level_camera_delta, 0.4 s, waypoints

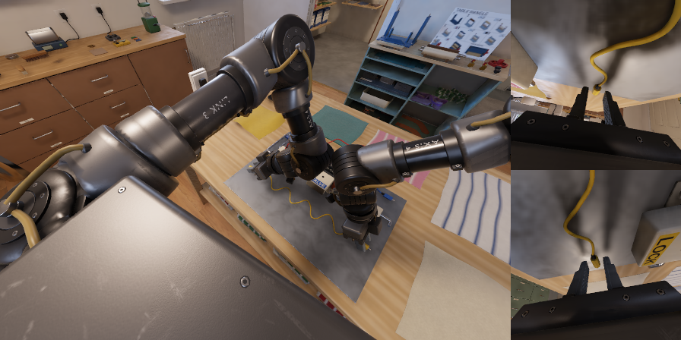R 315 533 140, 39 85 -35, 66 0 75, 27. L -8 533 417, -54 70 46, -65 -1 -76, 28. Base. Camera 559, 0 80 60, 100 0 0

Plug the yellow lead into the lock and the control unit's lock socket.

R499506500500500500500 L500506500500500500500 B500500500
